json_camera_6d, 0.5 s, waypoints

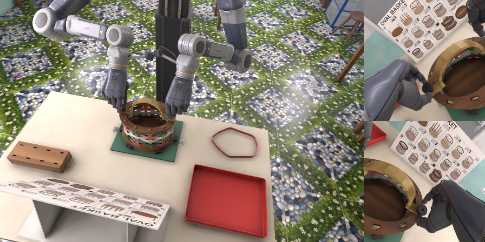R -213 -53 875, -6 63 77, -15 76 -63, 17, tips 16 25 124, 15 70 126, 6 43 67, -9 40 59, -21 40 54. L -31 -28 857, -7 63 77, 30 -72 62, 9, tips 15 -30 124, 16 -64 125, 6 -45 63, -10 -42 56, -22 -42 51. Base. Camera 813, 7 -63 -77
{"right": {"position": [-0.213, -0.053, 0.875], "rotation": [0.987, 0.153, -0.043, -0.146, 0.760, -0.633], "gripper": 0.017, "thumb": [0.016, 0.025, 0.124], "index": [0.015, 0.070, 0.126], "middle": [0.006, 0.043, 0.067], "ring": [-0.009, 0.040, 0.059], "little": [-0.021, 0.040, 0.054]}, "left": {"position": [-0.031, -0.028, 0.857], "rotation": [-0.951, -0.276, 0.141, 0.302, -0.723, 0.622], "gripper": 0.009, "thumb": [0.015, -0.030, 0.124], "index": [0.016, -0.064, 0.125], "middle": [0.006, -0.045, 0.063], "ring": [-0.010, -0.042, 0.056], "little": [-0.022, -0.042, 0.051]}, "base": [0.000, 0.000, 0.000]}

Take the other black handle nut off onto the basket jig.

{"right": {"position": [-0.212, -0.052, 0.876], "rotation": [0.679, 0.599, -0.424, -0.730, 0.493, -0.473], "gripper": 0.009, "thumb": [0.015, 0.030, 0.124], "index": [0.015, 0.063, 0.125], "middle": [0.006, 0.044, 0.074], "ring": [-0.010, 0.040, 0.066], "little": [-0.022, 0.039, 0.060]}, "left": {"position": [-0.031, -0.027, 0.857], "rotation": [-0.938, -0.309, 0.158, 0.338, -0.710, 0.618], "gripper": 0.000, "thumb": [0.017, -0.042, 0.120], "index": [0.017, -0.051, 0.121], "middle": [0.006, -0.045, 0.063], "ring": [-0.010, -0.042, 0.056], "little": [-0.021, -0.041, 0.052]}, "base": [0.000, 0.000, 0.000]}
